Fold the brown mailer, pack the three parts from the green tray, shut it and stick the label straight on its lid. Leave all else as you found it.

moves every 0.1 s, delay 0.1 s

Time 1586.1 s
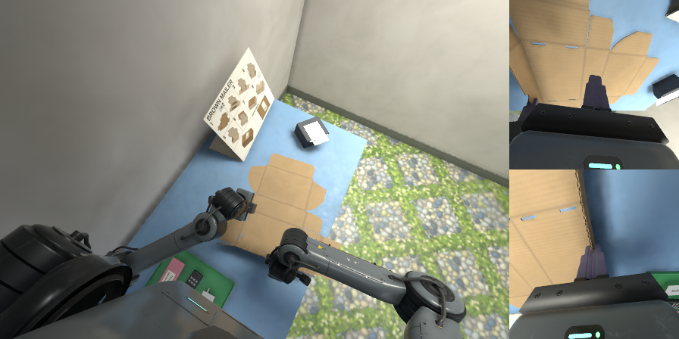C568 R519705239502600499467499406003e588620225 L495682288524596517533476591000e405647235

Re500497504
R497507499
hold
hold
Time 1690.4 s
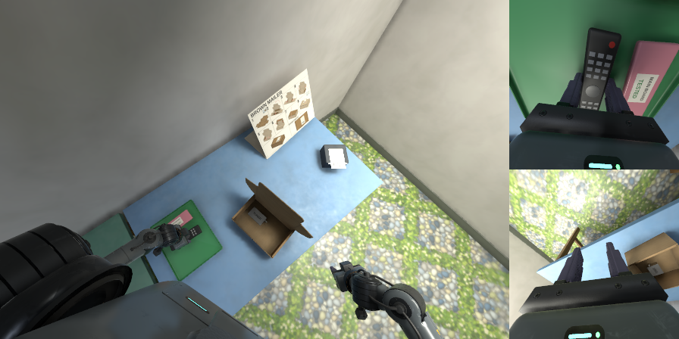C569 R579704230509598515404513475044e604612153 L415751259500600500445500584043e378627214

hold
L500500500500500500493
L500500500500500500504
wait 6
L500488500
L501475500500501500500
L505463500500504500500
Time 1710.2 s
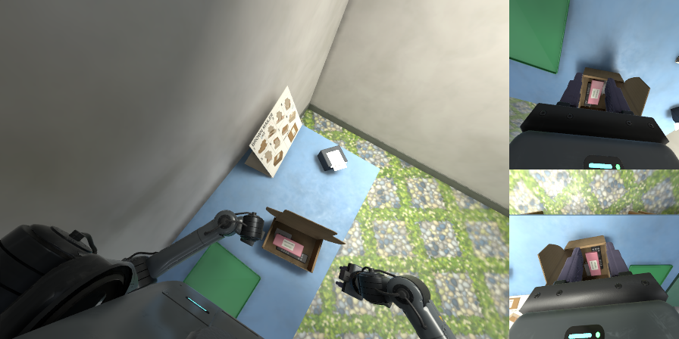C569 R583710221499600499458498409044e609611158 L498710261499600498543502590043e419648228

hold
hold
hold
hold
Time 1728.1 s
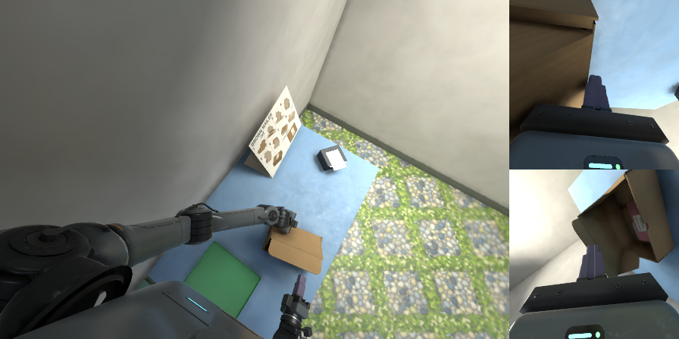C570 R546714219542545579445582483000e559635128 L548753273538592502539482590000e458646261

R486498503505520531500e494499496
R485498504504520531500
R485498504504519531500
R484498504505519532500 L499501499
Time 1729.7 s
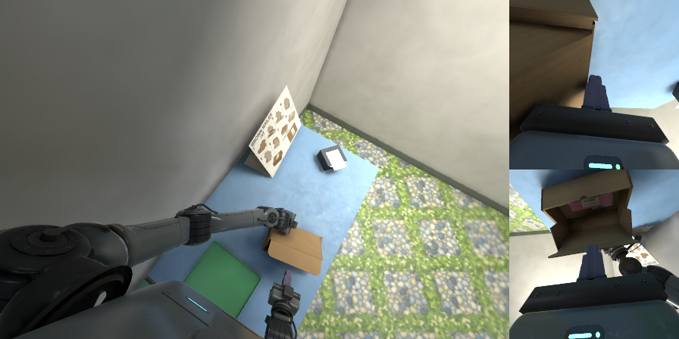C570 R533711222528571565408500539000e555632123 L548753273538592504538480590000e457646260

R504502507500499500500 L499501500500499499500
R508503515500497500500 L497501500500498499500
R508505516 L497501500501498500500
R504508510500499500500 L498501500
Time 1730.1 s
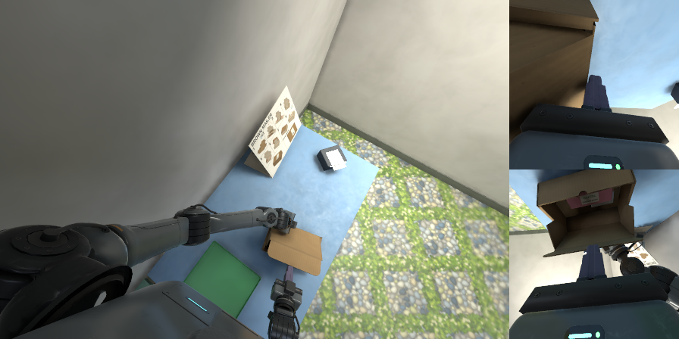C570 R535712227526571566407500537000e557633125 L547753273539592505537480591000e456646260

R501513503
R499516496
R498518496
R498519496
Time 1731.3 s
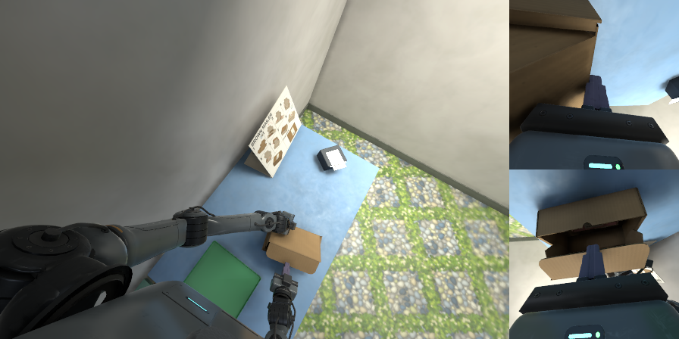C570 R535736227525575562407500537000e553640134 L547753273541590511535473590000e454647259

R503516508491500504500 L500501501506500498500
R504514510491500503500 L500501501505500498500
R504512511492500503500 L500501501505500498500
R504510510493500503500 L500502501505499498500
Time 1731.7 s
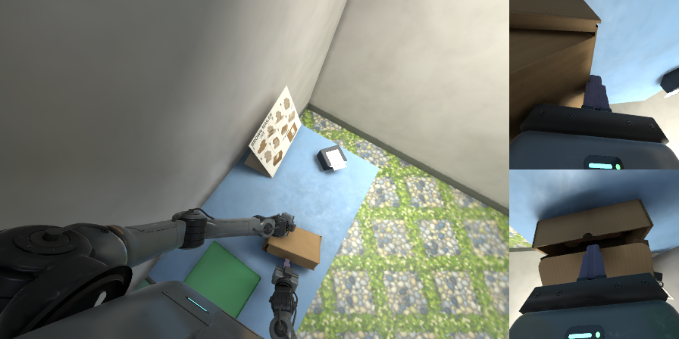C570 R536742230521583552407500537000e553642138 L547753274544588518535465587000e453648258

R504508510495500502500 L500502500504499498500
R504507510 L500502500504500498500
R503504507499500501500 L500502501505500498500
R501501502 L500502501506500497500
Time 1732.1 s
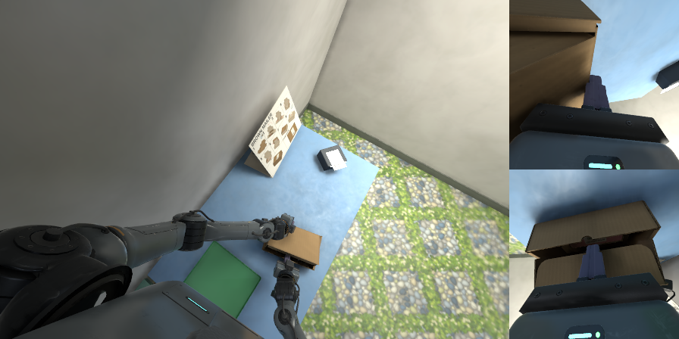C570 R538746234518586547407500537000e554644143 L547753274545586523534460585000e453648257

R500499499 L500503501507500496500
R499499499 L500503501508500496500
R500499498 L500503502507499497500
R500499497 L500502502507499497500
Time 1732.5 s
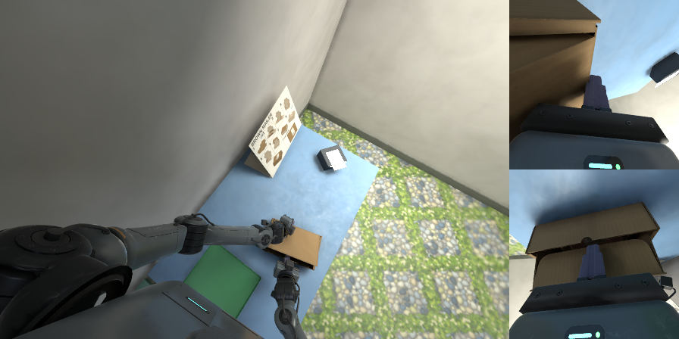C570 R537746233518587546407500536000e554644143 L547753274549582531533450581000e453648255

R499499497 L500503502506500497500
R498499497 L500503502506500497500
R498499496 L500503502506499497500
R498499495 L499502502507499496500
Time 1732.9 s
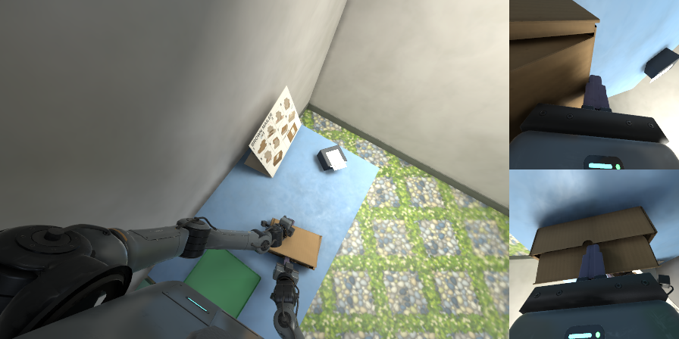C570 R537746231518587546407500536000e554644141 L548753275551578537531443576000e455648252

R498499494e502499498 L499502501507500496500
R496500490e502498497 L499502501506500497500
R497500493 L499502501
hold
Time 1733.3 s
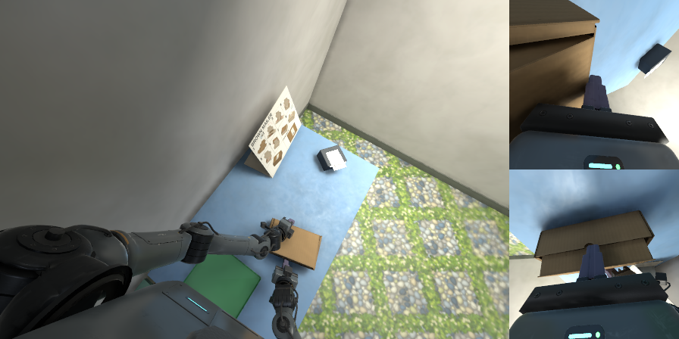C570 R535746228518587547407500536000e554643140 L548753275554573543529436572000e457648249

R500500499
hold
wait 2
R500490499
R499478498
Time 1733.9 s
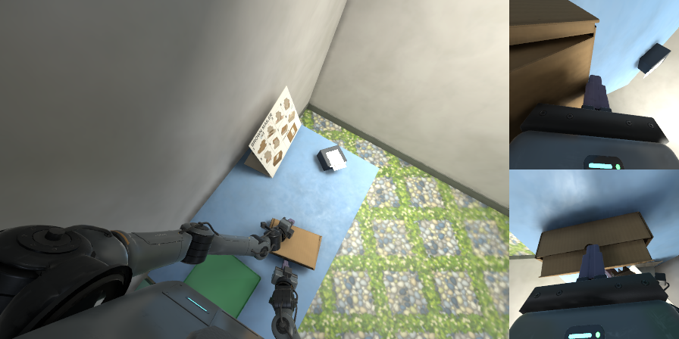C570 R535746228518587547407500536000e554643140 L548753275554573543529436571000e457648249

R501468499498500500500
R504465505495500502500 L499501501
R511478516491501504500 L500494503
R515495526488500504500 L499485506500499499530
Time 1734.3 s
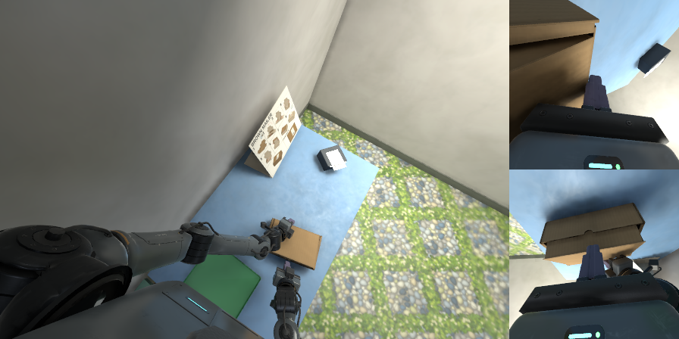C570 R536733228517589543407500536000e558640135 L548753275554573543529436571000e457648249

R515504529488500505500 L492475509496494500500
R515508525489500505500 L482471508491489502500
R510514514492500503500 L470476503485484504500
R504521506496500501500 L460485500480480505500
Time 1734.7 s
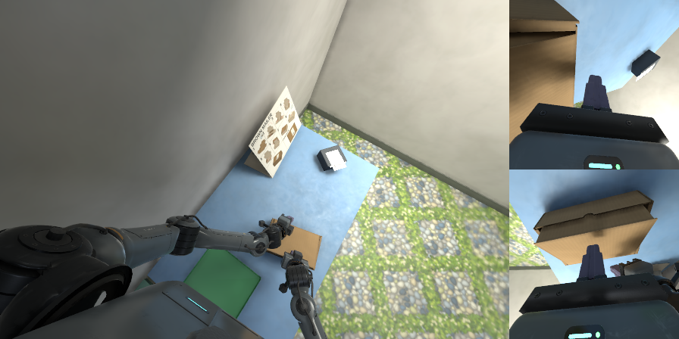C569 R543734239510596527407500537000e557644144 L544743278549576542523442578005e444650255

R500525501 L455490498477478506500
R500524500 L454491498477477506500
R501521500 L454490498477476506500
R500519500 L454490497477476506500
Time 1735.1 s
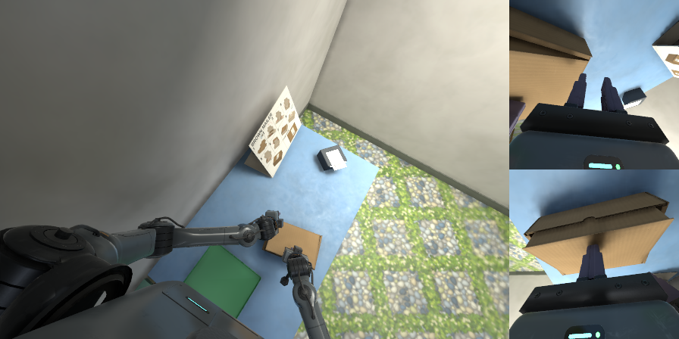C570 R544743241509597524407500537000e554647150 L525737277530591528498472596030e427652250

R500515500 L462492497481481505500
R500510500 L472494498486486504500
R500506500 L484497498492492503500
R500504500
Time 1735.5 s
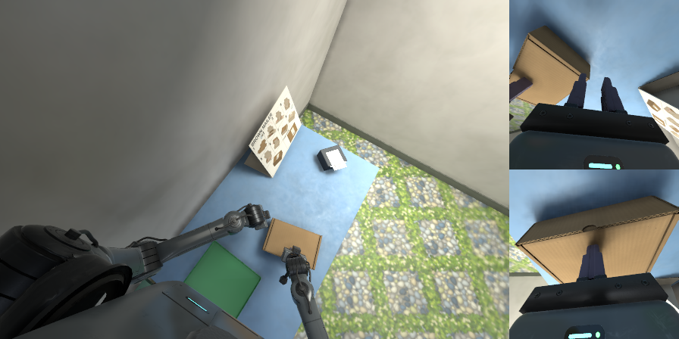C570 R544750240509597524407500537000e552648152 L509733276518598507471498596030e421652235

hold
hold
L500500500
hold
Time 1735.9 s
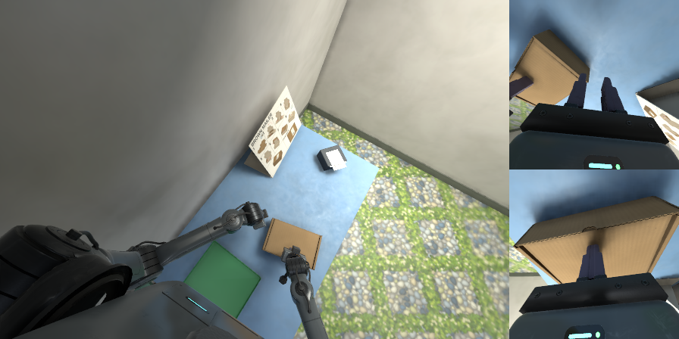C570 R544751240510597524407500537000e552648153 L507733276517598506469500595030e421652234

L500500500500499500500
hold
hold
R501494500
R501485499500500500540
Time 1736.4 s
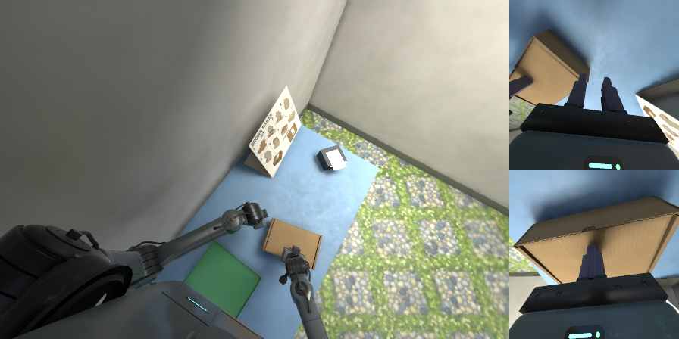C570 R544751241510597524407500537000e552648153 L507733276517598506468500595030e421652234

R507476494499500500540 L500500500
R515469487499500500540
R526472476498500501540e513485470
R535479468497500502540
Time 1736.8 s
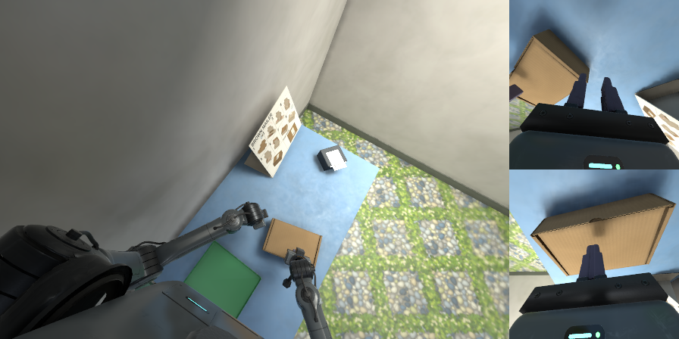C570 R547741238509597523407500537000e555645146 L507733276517598506468500595030e421652233

R540482465496500502532
R539483464496500501500
R532486471497500501500
R523490479498500501500
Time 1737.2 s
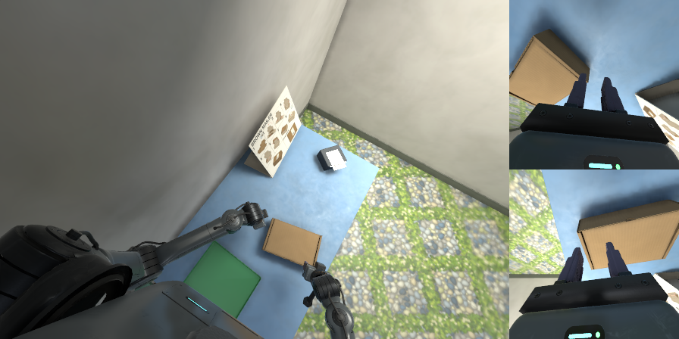C570 R563732223507598518407500537044e558638132 L507733276517598506468500595030e421652233

R512495490
hold
hold
hold
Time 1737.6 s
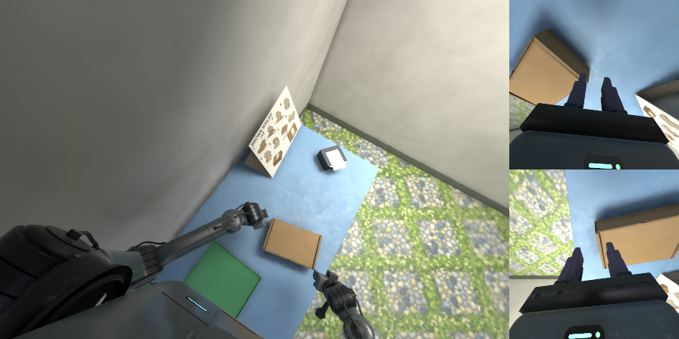C570 R569729217506598517407500536044e557635129 L507733276517598506468500595030e421652233

R500500500
B501498498
B504490488
B508478474
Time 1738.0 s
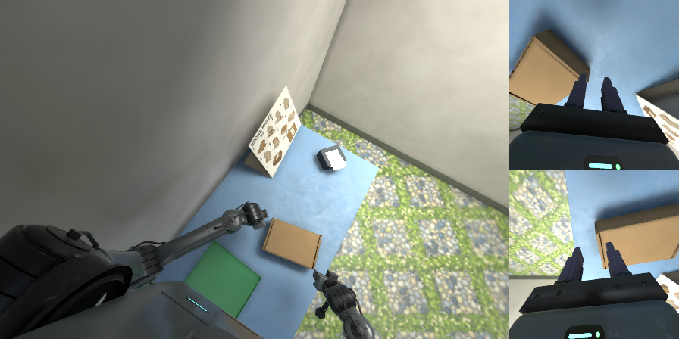C569 R570727219506598516407500537044e558633131 L508731278516598506468500595030e422649235

B511466459
B514456446
B517448437
B518444433
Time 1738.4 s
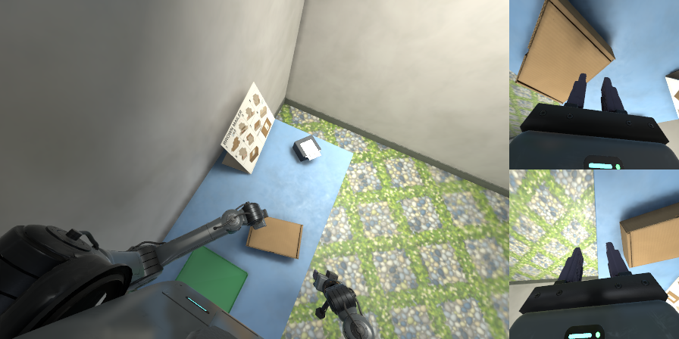C569 R574728214507598516408500539044e559635129 L513732275517598505470500596030e422651233

B518443432
B517445434
B515450439
B513459449
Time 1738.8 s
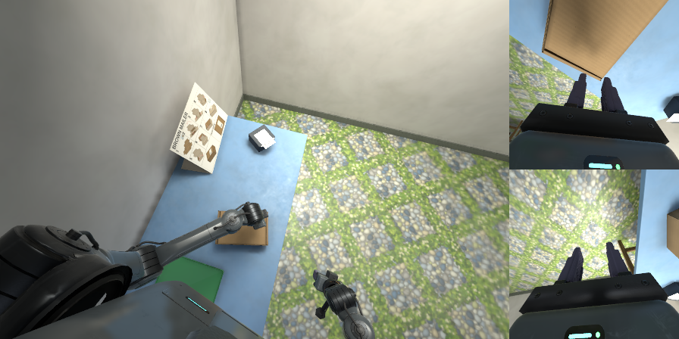C569 R575729217507598516408500539044e559635131 L514733277517598505470500595030e423652236

B510469462
B507481477
hold
hold
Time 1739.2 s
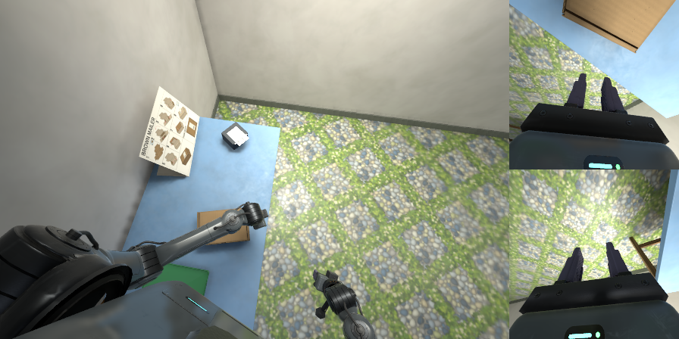C569 R571726221506598516407500536044e559633133 L509730280517598506468500595030e422649237

hold
hold
hold
hold
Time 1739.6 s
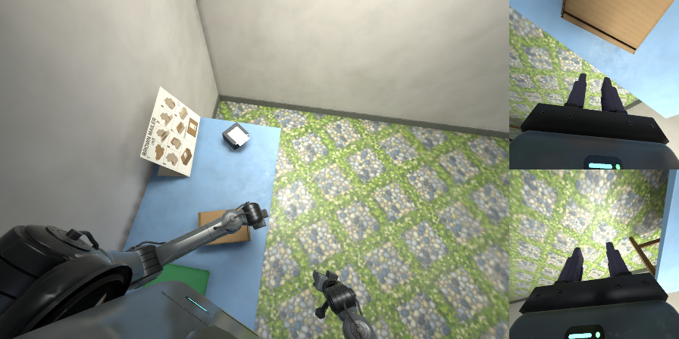C568 R570727227506598516407500536044e559633139 L508731286517598506468500595030e422650243

L499499502501501500500
L495497513506503501500
L490493527512506501500
L484488543519510502500
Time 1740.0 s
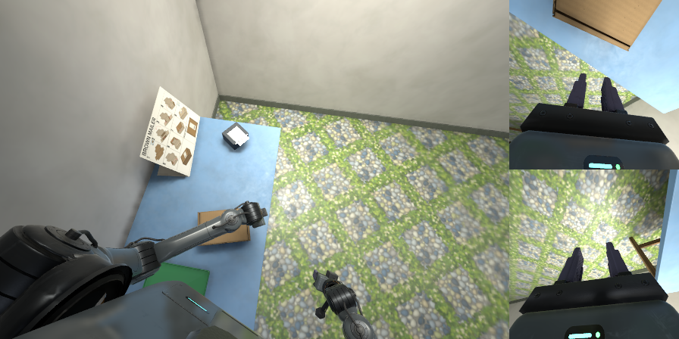C568 R570727227506598516407500536044e559633139 L506730290516598512471494595030e420649245

L480484555524514502500
L477482560526515503500
L478482560527515503500
L479482559527515503500
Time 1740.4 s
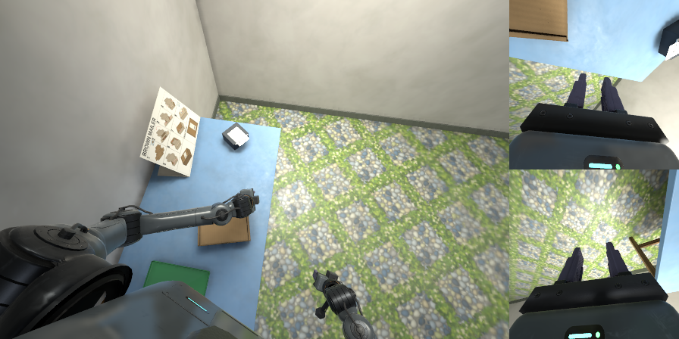C568 R570727227506598517407500536044e559633139 L497722314518589543491458590030e407643268

L478480559527514503500
L480476558527513502500
L483472556526511502500
L486466552524507502500
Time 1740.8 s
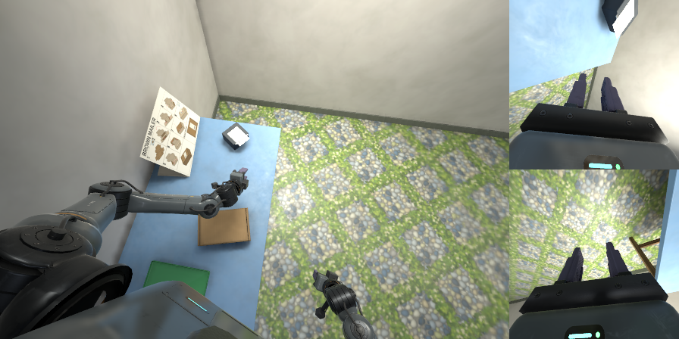C568 R570727227506598517407500536044e559633139 L488713340527566570511425566030e399634285

L489460548522502501500
L493453544519497500500
L497449539517493499500
L499446535515490498500
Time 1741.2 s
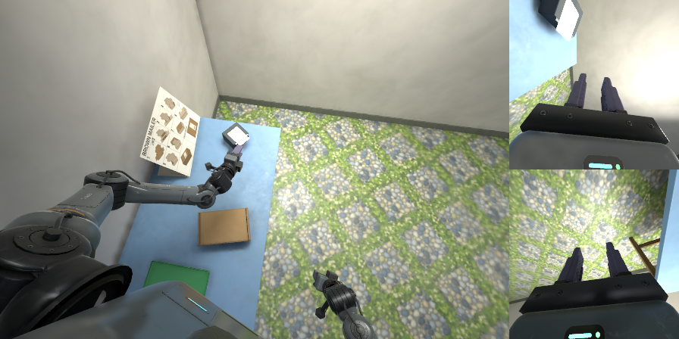C568 R570727227506598516407500536044e559633139 L484693361527541587513409539030e398629291

L500445532513489498500
L501444531512488497500
L501446529511488497500
L501457522509490497500
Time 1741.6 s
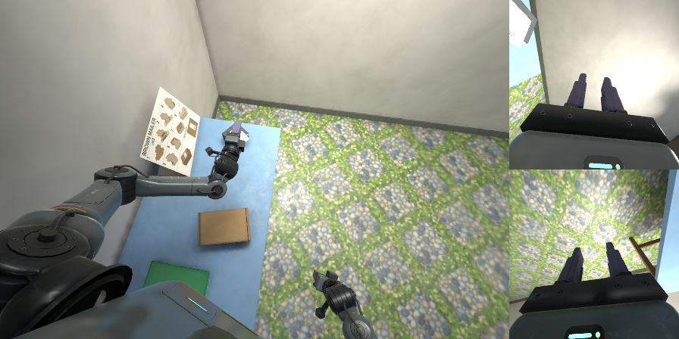C568 R570727227506598516407500536044e559633139 L484669375512522597504403522030e404630295

L501470516507493498500
L500485508504496500500
L500495502
hold
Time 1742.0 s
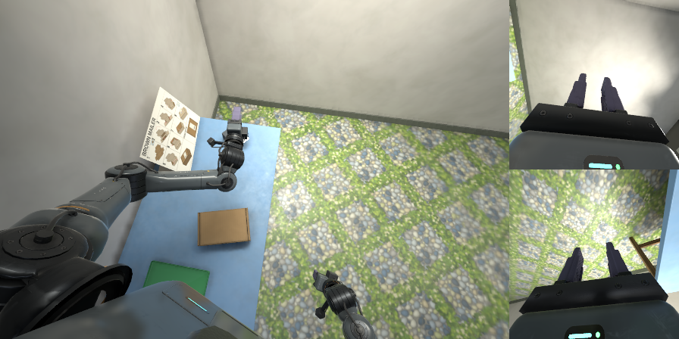C568 R570727227506598516407500536044e559633139 L484658381504514599501401514030e411630297

hold
hold
R500502500 L500502500
R500506500e500506500 L500506500e500507498
R500510500e500511500 L500510500e500512499
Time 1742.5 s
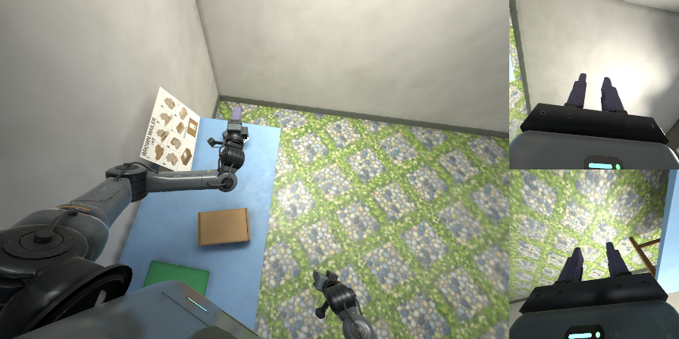C568 R570727227506598516407500536044e559633139 L484658381504514599501401514030e411631297

R500513500e500514499 L500514500e500515500
R500516500e500517500 L500516500e500517500
R500520500e500520500 L500520500e500520500
R500523500e500521501 L500523500e501522499
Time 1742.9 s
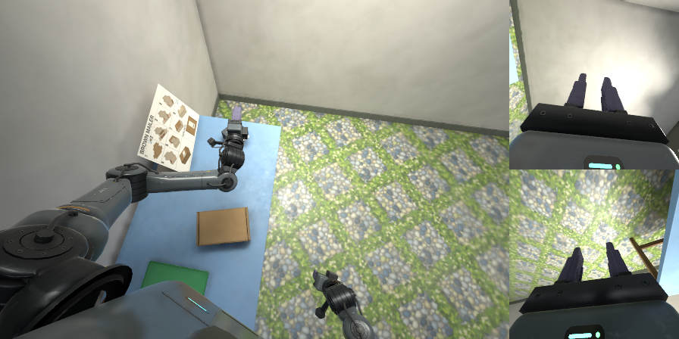C569 R572730215506598516407500536044e561636127 L486661368504514599501401514030e413634285

R500525500e500521501 L500525500e501522499
R500524500e500521501 L500524500e501521499
R500521500e500520500 L500521500e500520500
R500519500e500520500 L500520500e500520500
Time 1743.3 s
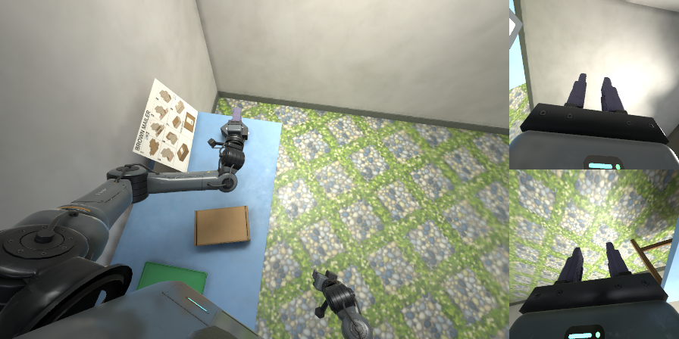C568 R573729226506598516407500536044e562634138 L486660379503514599501401514030e414632294

R500519500e500520500 L500520500e500520500
R500520500e500520500 L500520500e500520500
R500520500e500520500 L500519500e500520500
R500520500e500520500 L500520500e500520500
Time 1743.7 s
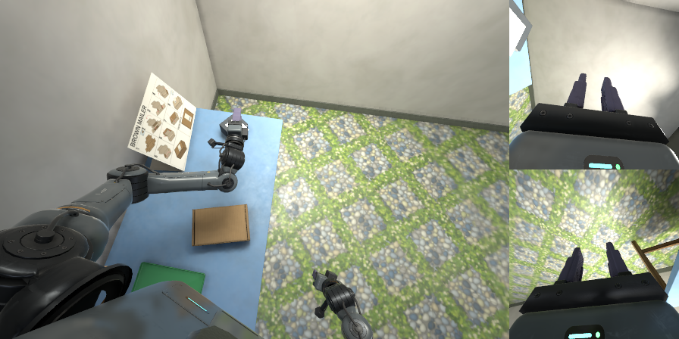C569 R564731218506598516407500537044e552636130 L479662372504514599501401514030e406634288

R500520500e500520500 L500520500e500520500
R500519500e500520500 L500519500e500520500
R500520500e500520500 L500520500e500520500
R500520500e500520500 L500521500e500520500
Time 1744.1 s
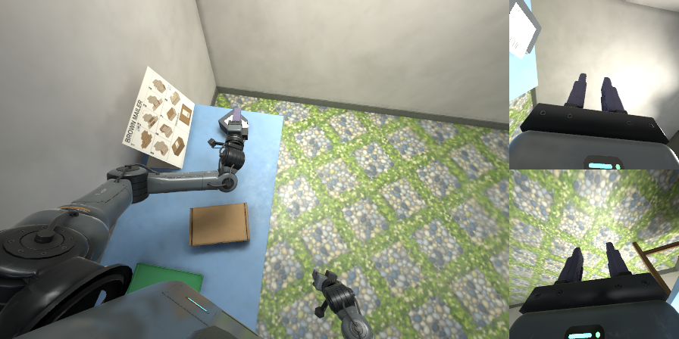C569 R568726222506598516407500536044e557631134 L483657376504514599501401514030e411629292

R500519500e500520500 L500519500e500520500
R500520500e500520500 L500520500e500520500
R500520500e500520500 L500520500e500520500
R500519500e500520500 L500519500e500520501
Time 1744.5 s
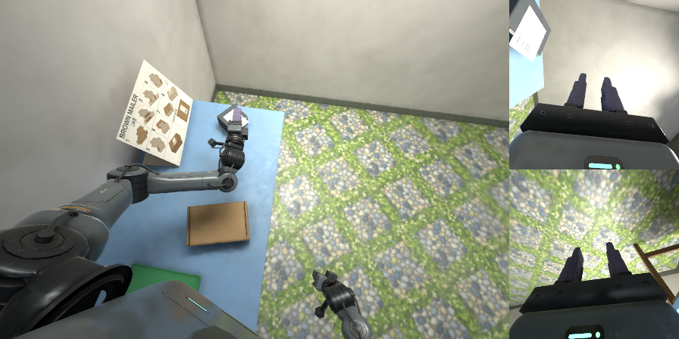C569 R570732220506598516407500537044e558637132 L485663374504514599501401514030e412634290

R500520500e500520500 L500520500e500520500
R500521500e500520500 L500521500e500520500
R500519500e500520500 L500519500e500520500
R500519500e500520500 L500519500e500520500
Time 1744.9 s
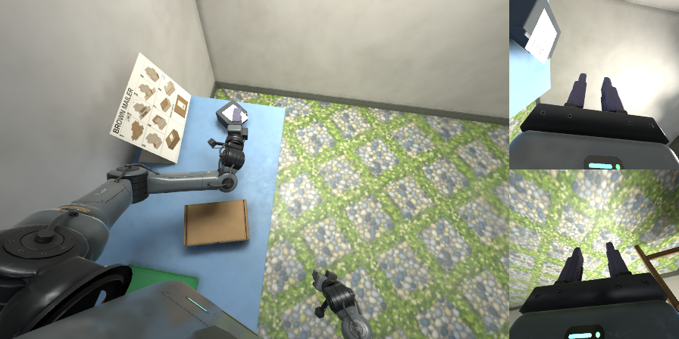C568 R572730222506598516407500536044e561635134 L487662375504514599501401514030e415633292

R500519500e500520500 L500519500e500520500
R500521500e500520500 L499521500e500520500
R500521500e500520500 L499521500e500520500
R500520500e500520500 L500520500e500520500
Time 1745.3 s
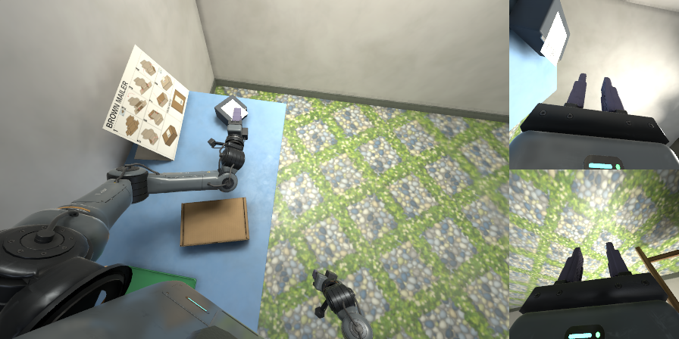C569 R569730220506598516407500537044e557635132 L484661374505514599501401514030e411633291

R500520500e500520500 L500520500e500520500
R500519500e500520500 L500519500e500520500
R500519500e500520500 L500519500e500520500
R500518500e500520499 L500518500e500519501
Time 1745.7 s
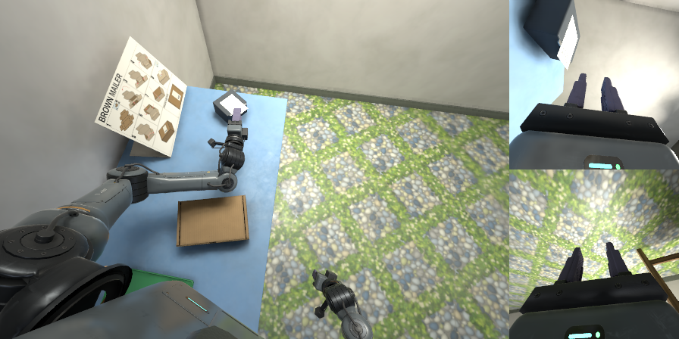C568 R568732220507598516408500538044e555637132 L486663375506514599501401514030e412635293

R500515500e499519498 L500515500e499519502
R500511500e499515498 L500511500e499514501
R500507500e500508500 L500507500e500508501
Le500503500
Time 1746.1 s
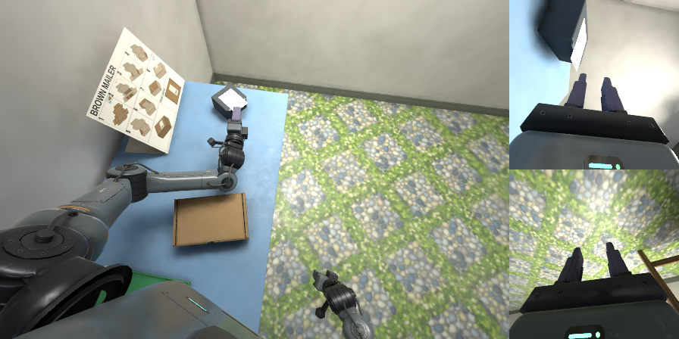C568 R563729219506598516407500537044e551636130 L478660373504514599501401514030e405633290

hold
hold
L500508503
L500516507
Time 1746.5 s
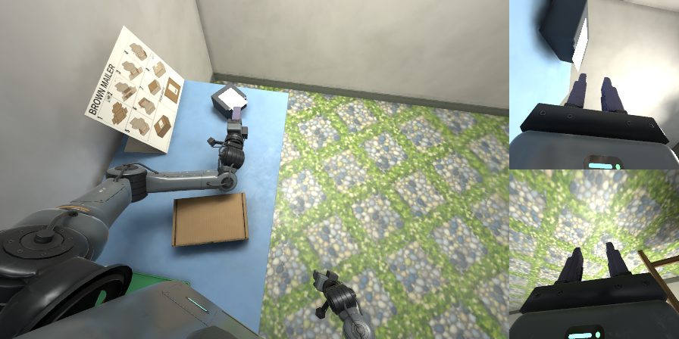C568 R563728219506598516407500537044e551635130 L478660373504514599501401514030e405633290

L500525511500500499500
L500531515500501499500
L500525519
L500515522
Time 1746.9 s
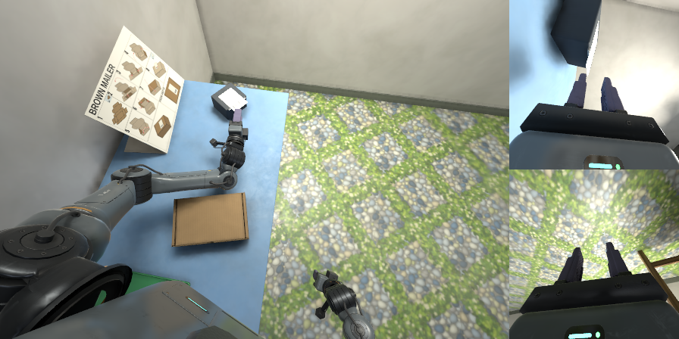C568 R563729219506598516407500537044e551635130 L478670378505514599500401514030e408635288

L501506523
L501501521
L501501516
L500501511
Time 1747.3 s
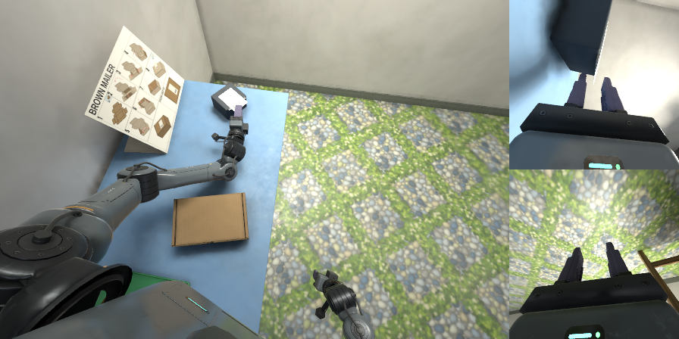C568 R563729219506598516407500537044e551635130 L478674387505514599500401514030e412634290

L500500505
hold
L500500500
L500500500500500500470
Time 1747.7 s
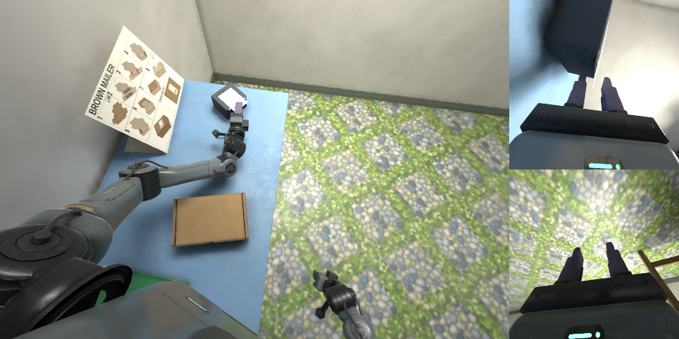C568 R563729219506598516407500537044e551635130 L479674390505514599500401514030e413634291

hold
hold
hold
hold
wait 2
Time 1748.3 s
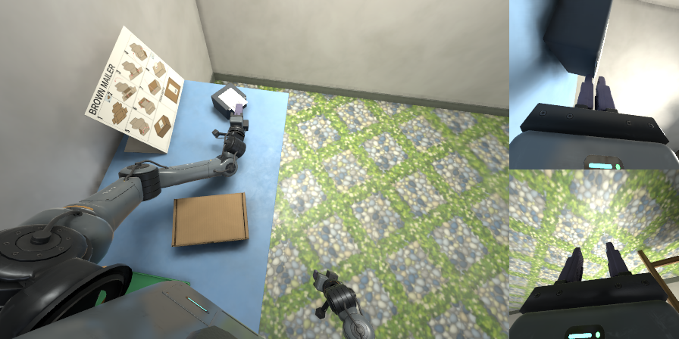C568 R563729219506598516407500537044e551635130 L479674390505514599500401514003e413634291

hold
hold
hold
hold
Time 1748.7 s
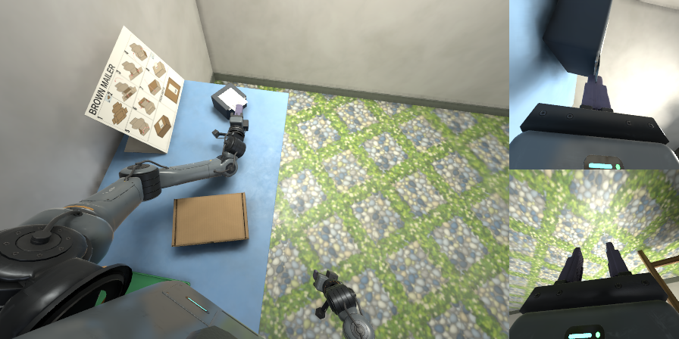C568 R563729219506598516407500537044e551635130 L479673390505513599500401513001e414634291

hold
L499503500
hold
hold
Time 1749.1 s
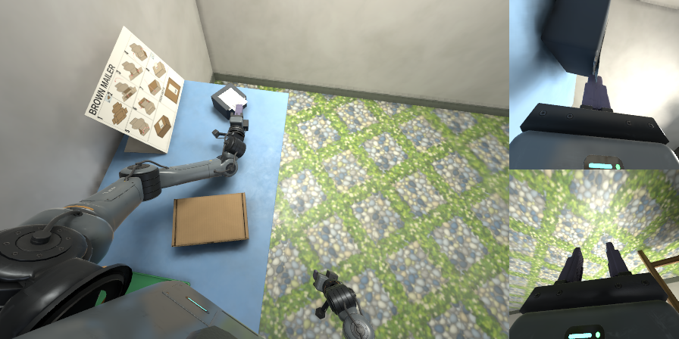C568 R563729219506598516407500537044e551635130 L479673390505513599500401513000e414634291

L501502497
L504501494
L509499489
L513496484e504500501
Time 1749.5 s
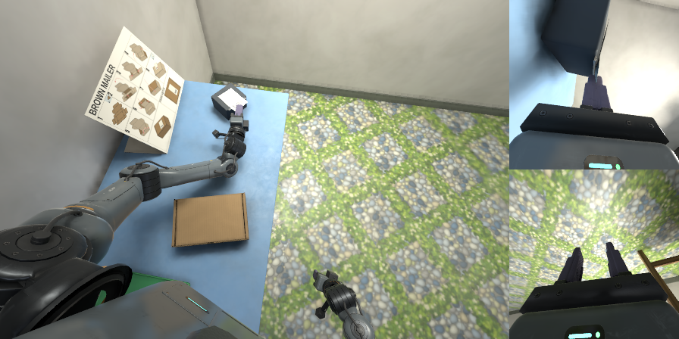C568 R563729219506598517407500537044e551635130 L479673390505513599500401513000e414634291

L515485483
L515474485
L514469486
L513469486
